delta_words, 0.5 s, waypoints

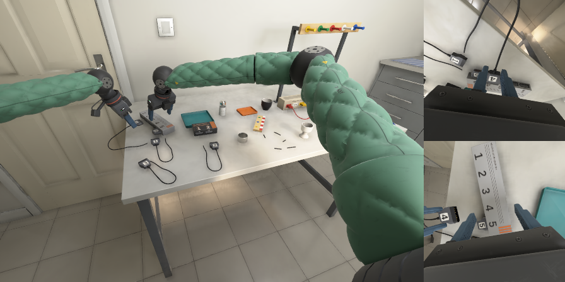R -240 417 780, -29 91 29, 73 1 68, 85. L -347 421 705, 23 95 22, -68 0 73, 27. Camera 494, 0 59 81, 100 0 0

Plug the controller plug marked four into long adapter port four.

R right 0 tipright 1 L right 1 ccw 1 close 27
